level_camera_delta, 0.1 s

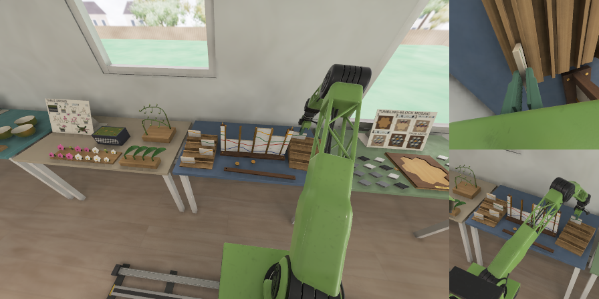R 590 729 920, 0 100 0, -25 0 -97, 10. Base. Camera 1588, 0 70 72, 100 0 0

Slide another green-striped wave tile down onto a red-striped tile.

R500496500500500500497 B500500500
